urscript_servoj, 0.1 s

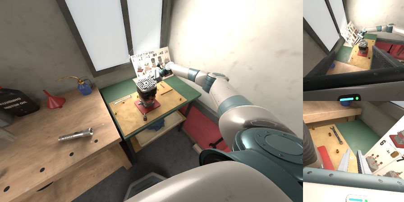R joints 68 44 -75 60 -51 52 -72, 800 -270 103, 35 74 -57, 90 -43 -1, 23. L joints 100 53 -33 113 -69 88 18, 488 202 650, 47 -71 -53, -84 -55 -1, 128. Torso joints 717. Base. Head -24 47. Camera 128 -33 641, 62 -28 -73, -41 -91 0
servoj([1.1813, 0.7738, -1.3164, 1.0544, -0.8896, 0.9083, -1.2517]) # right
rq_move(208) # right
servoj([1.7491, 0.9268, -0.5690, 1.9753, -1.2007, 1.5414, 0.3169]) # left
rq_move(0) # left
set_torso([0.717])
set_base([0.000, 0.000, 0.0000])
set_head([-0.4271, 0.8174])

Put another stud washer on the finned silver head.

servoj([1.1264, 0.6374, -1.2725, 0.7976, -0.8536, 1.0284, -1.4721]) # right
servoj([1.7487, 0.9275, -0.5682, 1.9759, -1.1997, 1.5408, 0.3168]) # left
